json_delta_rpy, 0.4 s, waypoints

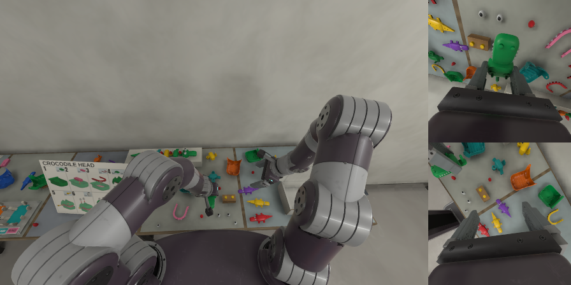R 388 -209 232, 28 39 -88, 91 -39 12, 94. L 351 1 146, 28 -17 -95, 4 99 -16, 50. Base. Head -2 49. Camera 20 -4 893, 65 -2 -76, -4 -100 0

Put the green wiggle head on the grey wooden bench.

{"right": {"position": {"x": 27.1, "y": -5.5, "z": -22.9}, "rotation": {"roll": -4.8, "pitch": 3.4, "yaw": -10.0}}, "left": {"position": {"x": 1.0, "y": 3.9, "z": -65.3}, "rotation": {"roll": 3.8, "pitch": -5.3, "yaw": 0.9}, "grip": 0.43}, "base": {"forward": 0.0, "left": -0.1, "turn_left": 0.0}}
